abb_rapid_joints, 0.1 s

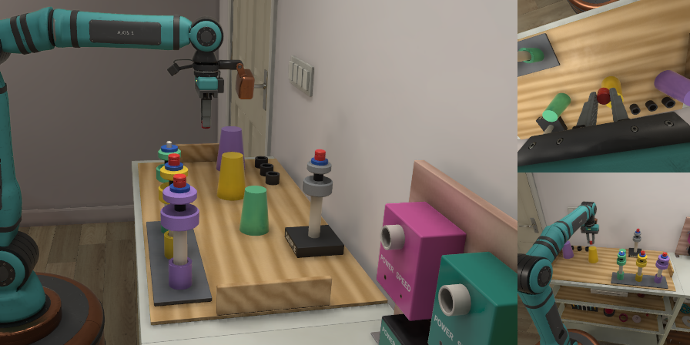R joints -24 -5 96 0 89 -6, 560 222 1049, 0 0 -100, -50 86 0, 23. Base. Camera 1163 -1150 1436, -29 90 -33, 95 32 4
MoveAbsJ [-24.0,-4.8,95.5,0.1,89.1,-6.3], vmax, fine, tool0;
g_MoveTo 22.5;
Set_base [0.0,0.0,0.0];

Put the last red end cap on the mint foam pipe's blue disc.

MoveAbsJ [-18.1,-7.4,94.9,-0.2,92.5,-12.2], vmax, fine, tool0;
g_MoveTo 12.6;
Set_base [-0.1,0.2,0.0];
